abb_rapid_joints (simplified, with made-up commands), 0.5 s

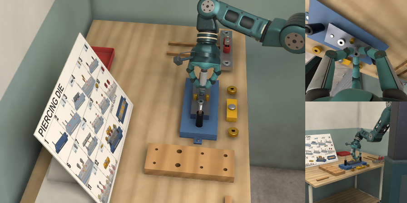R joints -9 38 60 40 -109 78, 538 144 881, 0 1 -100, 51 -86 -1, 15, tips 0 -16 152, 14 8 152, -14 8 152. Torso joints 725. Base. Camera -71 1180 1849, 46 -60 -66, -79 -62 0
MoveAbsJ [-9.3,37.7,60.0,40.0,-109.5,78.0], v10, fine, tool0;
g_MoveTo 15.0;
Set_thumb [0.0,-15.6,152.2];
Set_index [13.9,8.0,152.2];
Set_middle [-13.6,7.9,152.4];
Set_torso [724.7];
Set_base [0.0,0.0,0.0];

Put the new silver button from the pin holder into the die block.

MoveAbsJ [-9.3,37.8,55.4,39.1,-106.0,74.9], v40, fine, tool0;
g_MoveTo 0.4;
Set_thumb [0.0,-8.3,149.0];
Set_index [3.8,3.0,147.1];
Set_middle [-3.4,2.8,147.2];
Set_base [-0.1,0.0,0.0];
